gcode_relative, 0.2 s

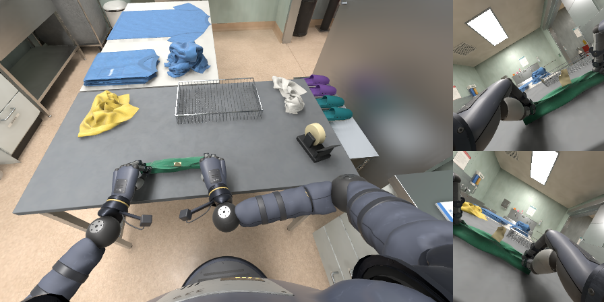R 476 38 877, 69 21 -69, 70 4 71, 0, tips 14 38 125, 21 48 125, 4 50 125, -13 47 122, -27 49 109. L 473 226 877, 69 -21 -69, -70 4 -71, 0, tips 15 -40 126, 21 -48 125, 4 -50 126, -12 -47 122, -28 -49 110. Base. Head -6 54. Camera 123 -7 1437, 58 -6 -81, -10 -99 0

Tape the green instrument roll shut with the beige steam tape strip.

T1 G91 G1 X-2.9 Y-0.5 Z-2.4
T2 G91 G1 X-2.6 Y0.7 Z-1.8 A0.0 B-0.3 C-0.1 S0.0
